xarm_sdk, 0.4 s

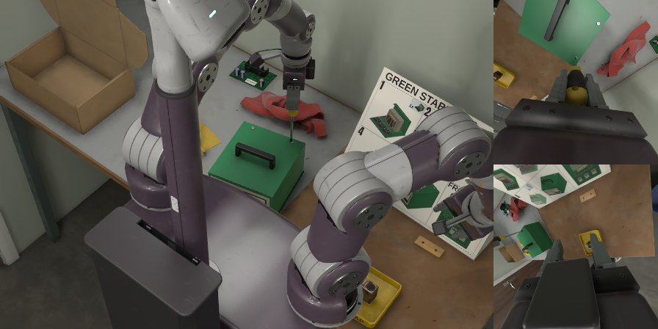R 428 -255 1099, 27 41 -87, -17 -87 -47, 54. L 514 210 1091, 1 0 -100, 82 57 1, 33. Base. Camera -529 -502 2313, 51 41 -76, 63 -78 0
right.set_servo_cartesian([428.1, -255.4, 1098.7, -151.7, -9.5, -16.4])
right.set_gripper_position(486)
left.set_servo_cartesian([514.4, 209.9, 1091.5, 179.7, 0.2, 124.8])
left.set_gripper_position(298)
base.move(0.0, 0.0, 0.0)

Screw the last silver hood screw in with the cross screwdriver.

right.set_servo_cartesian([428.2, -255.5, 1098.5, -151.7, -9.5, -16.4])
left.set_servo_cartesian([514.6, 207.8, 1091.4, 180.3, 0.6, 179.3])
left.set_gripper_position(0)
base.move(0.0, -0.2, 0.0)
